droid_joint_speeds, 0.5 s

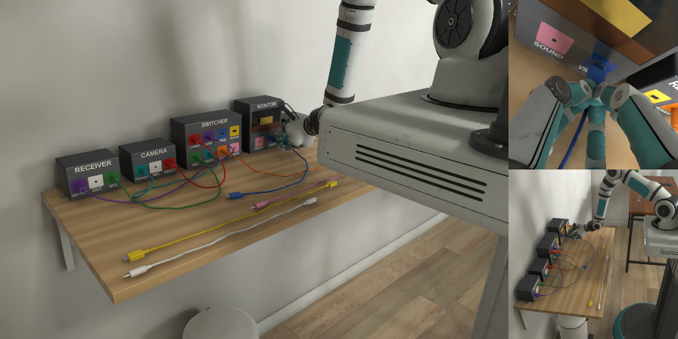R joints 27 59 107 -25 -49 114, 684 -224 966, 87 -8 -49, -24 -93 -27, 5, tips 0 -9 147, 1 1 143, 7 9 148, -3 11 144, -9 -3 144. Torso joints 862. Base. Camera -161 588 1336, 71 -59 -38, -63 -77 1

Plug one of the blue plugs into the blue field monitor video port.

[0.00, 0.00, 0.00, 0.00, 0.00, 0.00, 1.00, 0.000, -0.017, 0.015, 0.016, -0.005, 0.024, 0.014, 0.017, 0.027, -0.013, 0.019, 0.022, -0.021, -0.007, 0.022, 0.000, 0.000, 0.000, 0.000]
